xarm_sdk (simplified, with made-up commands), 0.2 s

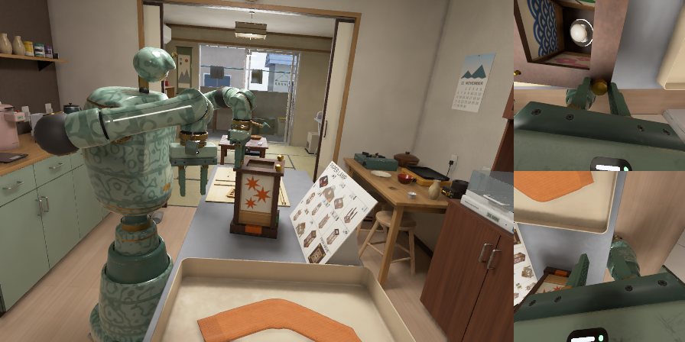R 419 -418 1120, 0 0 -100, -86 -51 0, 40. L 475 -105 1118, 0 0 -100, -6 -100 0, 33. Base. Camera 669 -1091 1405, -12 95 -30, 99 15 7
right.set_servo_cartesian([419.4, -418.5, 1120.1, -180.0, 0.1, -59.1])
right.set_gripper_position(311)
left.set_servo_cartesian([474.7, -105.3, 1117.7, -180.0, 0.2, -3.3])
left.set_gripper_position(259)
base.move(0.0, 0.0, 0.0)

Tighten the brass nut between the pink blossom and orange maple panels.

right.set_servo_cartesian([419.4, -418.6, 1120.1, -180.0, 0.1, -59.1])
left.set_servo_cartesian([474.7, -106.4, 1117.2, -179.9, 0.2, 27.2])
base.move(0.0, 0.1, 0.0)
